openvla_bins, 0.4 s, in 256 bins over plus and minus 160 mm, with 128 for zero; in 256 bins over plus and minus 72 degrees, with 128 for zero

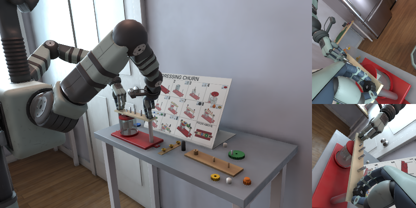R -29 49 1050, 8 95 29, -22 -27 94, 18, tips 12 23 104, 19 53 105, 3 53 105, -8 34 49. L -179 15 1207, 6 96 27, -54 -19 82, 18, tips 15 -24 104, 21 -54 105, 5 -54 105, -8 -35 48. Base. Camera 469, -7 -96 -27

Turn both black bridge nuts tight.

128 129 128 134 206 151 9 127 123 130 128 129 129 128 130 129 128 129 127 128 128 128 133 206 151 10 127 134 132 128 125 129 128 125 129 128 127 127 128 128 128
